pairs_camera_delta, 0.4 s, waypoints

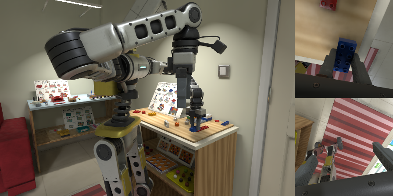R 102 2 481, 2 98 18, -31 18 -93, 110. L 287 177 1050, 2 98 18, 61 13 -78, 30. Base. Camera 442, -2 -98 -18

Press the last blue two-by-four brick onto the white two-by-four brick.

R: position x=+0 y=+0 z=+0 | L: position x=+79 y=-68 z=+125 rotation rx=+0.4 ry=+0.7 rz=+0.4 grip=-30 | base forward=+0 left=+0 turn_left=+0.0
